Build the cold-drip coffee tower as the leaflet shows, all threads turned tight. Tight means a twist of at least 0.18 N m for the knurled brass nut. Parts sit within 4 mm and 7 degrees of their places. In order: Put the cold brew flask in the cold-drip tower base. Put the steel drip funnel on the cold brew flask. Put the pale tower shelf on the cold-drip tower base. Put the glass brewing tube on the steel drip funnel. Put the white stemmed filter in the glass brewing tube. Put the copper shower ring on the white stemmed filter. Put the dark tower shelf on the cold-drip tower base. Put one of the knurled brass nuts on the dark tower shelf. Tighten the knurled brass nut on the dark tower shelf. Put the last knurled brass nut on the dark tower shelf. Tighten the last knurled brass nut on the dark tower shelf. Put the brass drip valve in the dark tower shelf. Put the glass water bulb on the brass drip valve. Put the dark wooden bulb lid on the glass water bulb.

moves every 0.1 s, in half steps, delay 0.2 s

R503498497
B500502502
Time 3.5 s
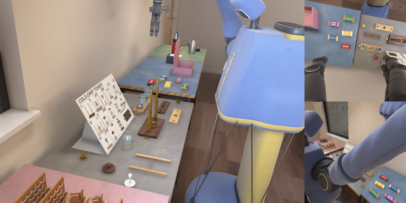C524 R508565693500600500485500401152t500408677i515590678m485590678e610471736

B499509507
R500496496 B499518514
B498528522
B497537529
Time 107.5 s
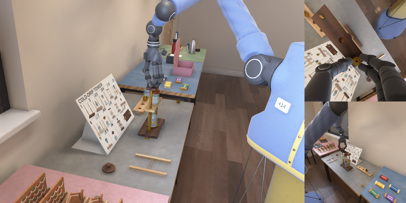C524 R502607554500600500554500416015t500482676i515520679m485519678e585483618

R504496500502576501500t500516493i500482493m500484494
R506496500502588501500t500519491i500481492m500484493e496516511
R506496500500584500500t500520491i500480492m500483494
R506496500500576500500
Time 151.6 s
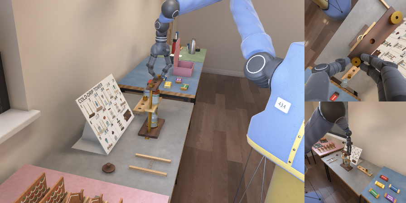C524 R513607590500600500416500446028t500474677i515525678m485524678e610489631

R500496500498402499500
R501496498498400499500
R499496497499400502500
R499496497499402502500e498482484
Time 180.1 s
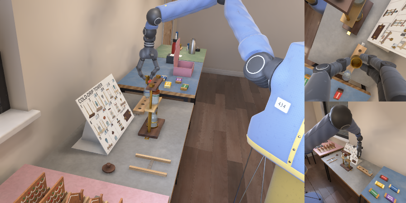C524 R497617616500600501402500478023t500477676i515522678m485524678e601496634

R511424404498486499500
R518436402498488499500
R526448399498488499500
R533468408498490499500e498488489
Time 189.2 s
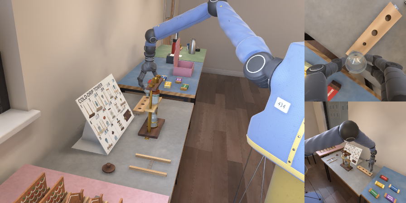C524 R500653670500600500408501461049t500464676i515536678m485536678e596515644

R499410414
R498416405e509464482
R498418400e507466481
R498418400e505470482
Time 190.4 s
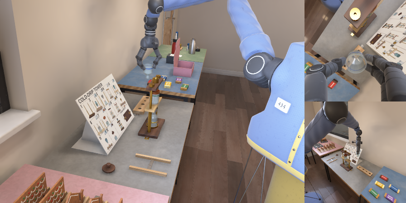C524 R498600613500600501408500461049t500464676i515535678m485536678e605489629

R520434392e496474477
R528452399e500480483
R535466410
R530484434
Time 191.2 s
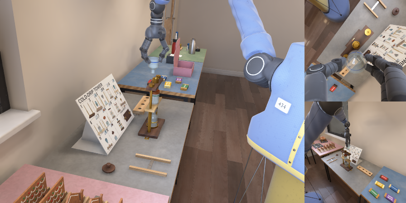C524 R505584578500600501408500461049t500464676i515535678m485536678e605482624

hold
hold
R510496485
R518498470
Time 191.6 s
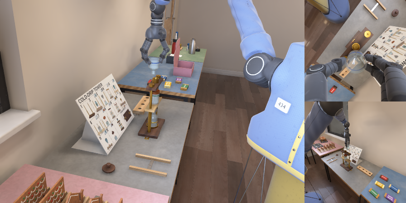C524 R505584578500600500408500461049t500464676i515535678m485536678e605482624

R520500465
R519506469
R512512481
R505516491
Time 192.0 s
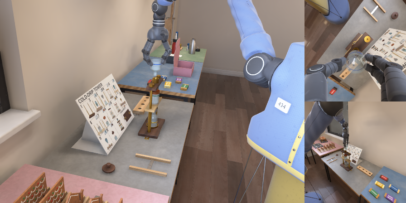C524 R508585572500600500408500461049t500464676i515535678m485536678e604483624

R503518499
R503520499
R503518499
R503514499t500510498i500492498m500491498
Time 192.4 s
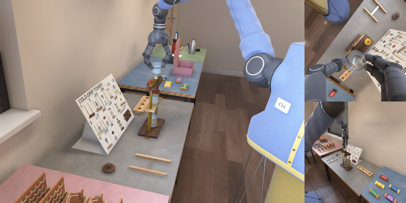C524 R509590571500600500408500461049t500464676i515535678m485536678e602485626

R503506499t500503499i500497499m500497499
Rt500499500i500501500m500501500
Rt500498500i500502500m500502500
Rt500497500i500504500m500503500
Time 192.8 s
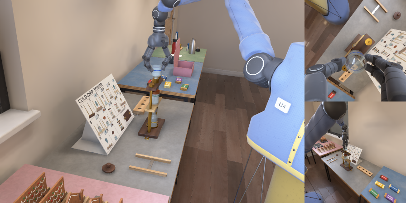C524 R509592571500600500408500461052t500462676i515536678m485537678e602487627

Rt500496500i500505500m500504500
Rt500495500m500504500
hold
Rt500498500m500501500
hold
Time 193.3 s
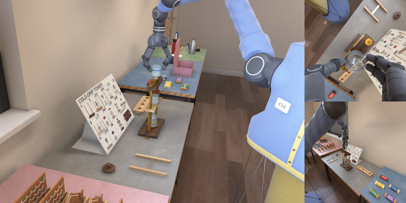C524 R508592571500600500408500461062t500457676i515541678m485542678e602487627

hold
R504484500
R504468500
R503454499e514478486
R503452497t500504500i500496500m500496500e514476482
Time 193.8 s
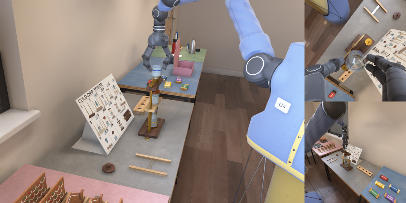C524 R509590571500600500408500461062t500457676i515541678m485542678e602486627

R501456492t500512500i500488500m500488500
R498464484500498500500m500488500
R490480466500496500500t500512500i500488500m500488500
R484498447500496500500t500501500i500499500m500499500
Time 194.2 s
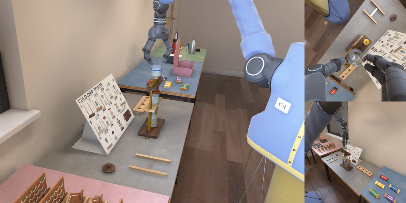C524 R509581570500600500408500461050t500463677i515535678m485536678e605481623

R477520427500494500500t500505499i500496499m500496499
R470538416500490500500t500505500i500495500m500495500
R464556409498488499500t500505500i500496500m500495500
R462568410497488501500t500503501i500496501m500496501e401516475
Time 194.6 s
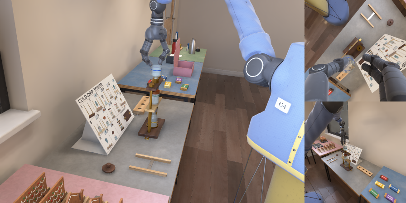C524 R504583558500600501410501457036t500470676i515529678m485529678e597479619

R460574414497486501500t500503499i500498499m500497499
R461574418499486502500t500501500i500498500m500499500
R462572421497488501500i500499500e407516458
R463572424497488503500e418506447
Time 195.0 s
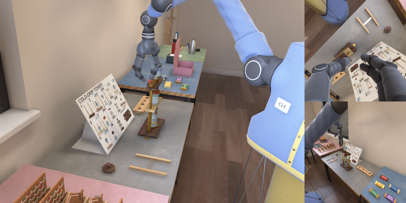C524 R495597540501600501414502449026t500475676i515524678m485524678e576480612

R462570425497486503500e417508442
R462568425497486503500
R460572425497486503500
R460574425497486501500
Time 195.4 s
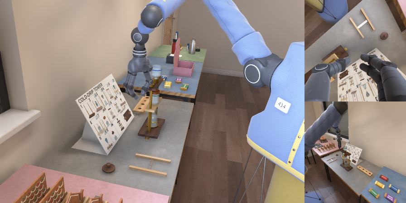C524 R486613523501600501420502441026t500475676i515524678m485524678e557480598

R459574422497486501500
R458574420499486504500
R458576420499486504500
R458578420497486503500
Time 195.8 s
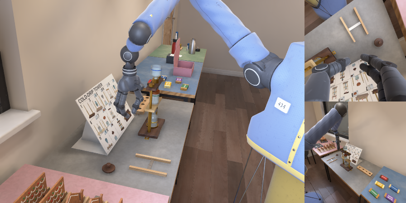C524 R477630507502600501426502433026t500475676i515524678m485524678e537484583

R457580421497486501500
R457580421497486501500
R460576425499486504500e432560427
R466572433499488504500e433586463
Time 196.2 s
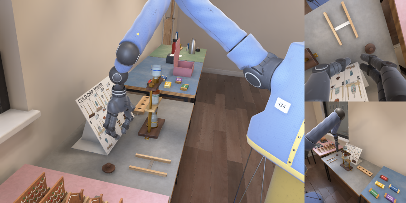C524 R468647490501600501433502426026t500475676i515524678m485524678e520492564

R474560449497490501500e439600496
R482544469497494501500e457580507
R489524483e477544500
R499506491
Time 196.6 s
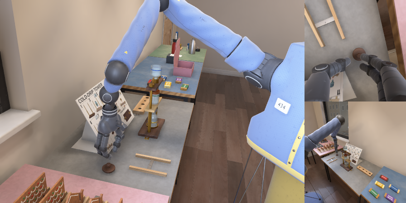C524 R460662478501600501439501421026t500475676i515524678m485524678e507507553

R501498496
hold
hold
R502498501
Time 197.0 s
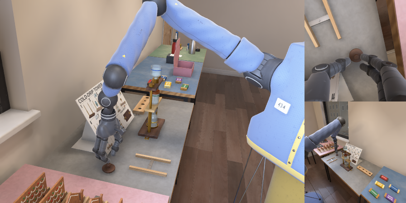C524 R460664476500600500440500420026t500475676i515524678m485524678e504512553

hold
hold
R503508499
R503520499
R503532499
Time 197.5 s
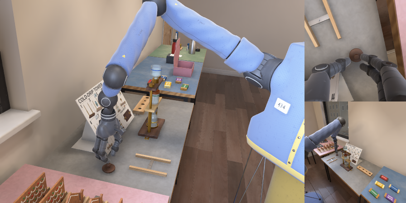C524 R460664476500600500440500420026t500475676i515524678m485524678e504512553

R501536498t500504500i500496500m500496500
R501532498i500495500m500495500
R502522501t500505500m500495500
R504508501t500504500i500495500m500495500
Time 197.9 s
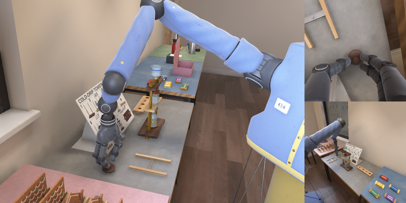C524 R459671476501600500440501420023t500477676i515522678m485522678e502516551

R504500500t500504500i500495500m500495500
Rt500504500i500495500m500495500
Rt500504500i500495500m500495500
Rt500502500i500495500m500495500
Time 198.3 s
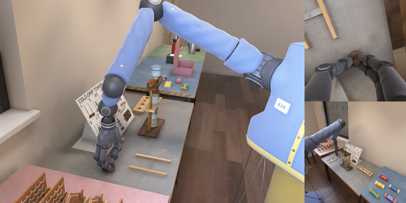C524 R459674476500600500440500420012t500482676i515516678m485517678e501518551

Ri500499499m500499499
Rt500504498i500498498m500497498
Rt500507497i500496498m500496498
R502494501t500508497i500495498m500495498
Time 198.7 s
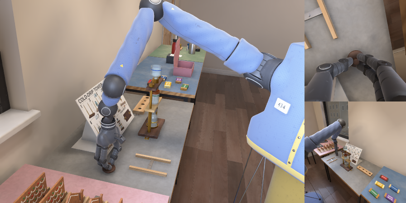C524 R459674476500600500440500420009t500483677i515514678m485514678e501518551

R502482501i500494498m500495498
R504466501
R508442512
R513422527m500495498
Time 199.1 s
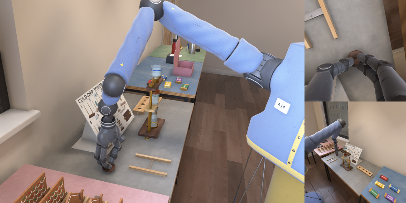C524 R459672476500600500440500420007t500485676i515514678m485514678e501517551

R522410549
R529408565
R531408574
R532410579
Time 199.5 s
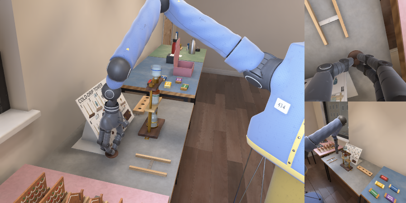C524 R463656484500600500440500420007t500485676i515514678m485514678e508509561

R534412579
R536414580
R536412580
R536412580
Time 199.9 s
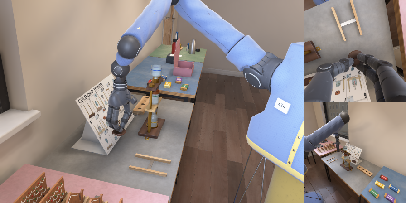C524 R469638501500600499440499420007t500485676i515514678m485514678e522501580

R534414579
R534416579
R534418578
R533418577
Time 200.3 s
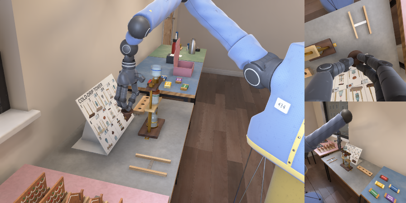C524 R478618520500600499440499420007t500485676i515514678m485514678e542497603

R532416579
R533416577e567500554
R533418575
R532422572
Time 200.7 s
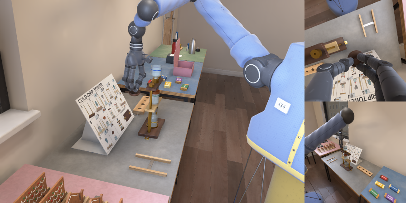C524 R483604534500600499440499420007t500485676i515514678m485514678e555496613

R531424574e582456515
R534422578e591446507
R538424579e595448504
R539440577e599436487
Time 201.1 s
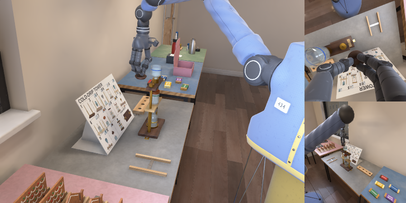C524 R491586552500600499440499420007t500485676i515514678m485514678e576491622

R540456580e610416465
R542474574e602426464
R541488565e578464487
R531502548e544496508
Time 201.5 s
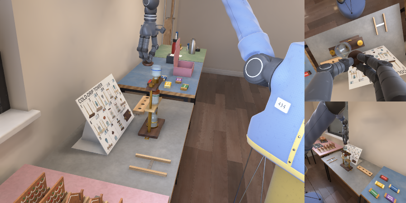C524 R499577569500600500440500420007t500485676i515514678m485514678e599476617

R517508532
R508504514
hold
hold
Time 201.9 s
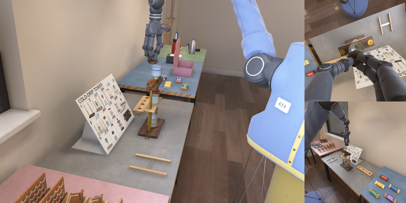C524 R503578576500600499440500420007t500485676i515514678m485514678e605476618

hold
hold
hold
R514496491
R526496482
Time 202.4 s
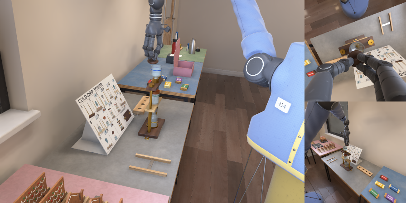C524 R504578576501600500440500420007t500485676i515514678m485514678e605476618

R529502479
R524508483
R512514490
R506516496
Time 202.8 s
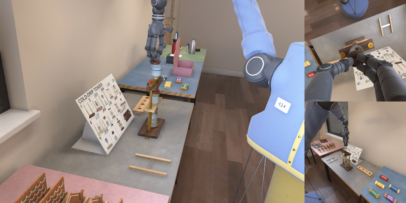C524 R507578573500600500440500420007t500485676i515514678m485514678e607476619

R503514497
R503510499t500505498i500495498m500497499
R503506499t500502500i500498500m500499500
Rt500499500i500501500m500501500
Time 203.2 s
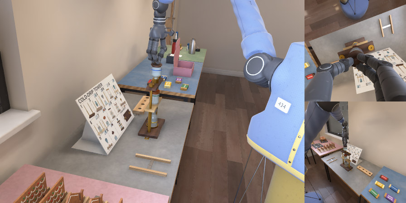C524 R508582572501600500440501420007t500485676i515514678m485514678e607478621

Rt500498500i500502500m500502500
Rt500497500i500504500m500504500
Rt500496500i500504500m500504500
Ri500504500m500504500
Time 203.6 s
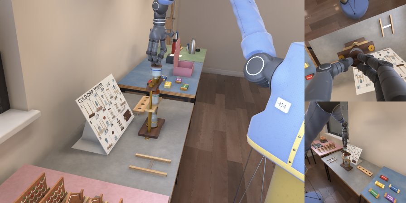C524 R508583572501600500440500420010t500483676i515516678m485515678e606479621

Rm500502500
Rt500499500m500502500
Rt500499500
Rt500499500
Rt500499500
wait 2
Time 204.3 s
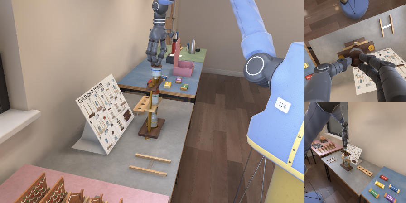C524 R508583572501600500440500420019t500479676i515520678m485520678e606479621

R503484499
R503468497
R506448496
R513434494
R530432484e537472476
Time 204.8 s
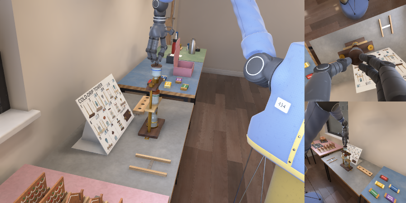C524 R508579572501600500440500420019t500478676i515520678m485520678e607478620

R547438473t500495500i500505500m500505500e547474479
R558444467t500487500i500513500m500513500
R558450467
R547464473
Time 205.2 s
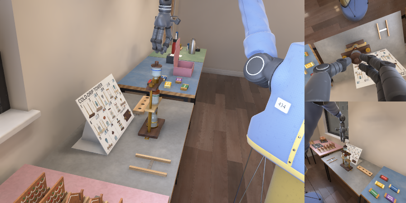C524 R515566568500600500440500420023t500476677i515522678m485522678e615471615

R531476482
R514488491
hold
hold
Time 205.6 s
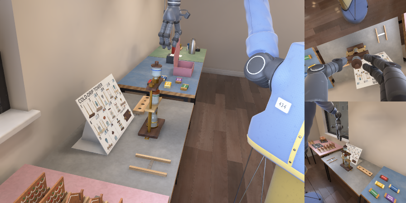C524 R523559563500600500440500420045t500466677i515533678m485533678e624469613

hold
hold
hold
hold
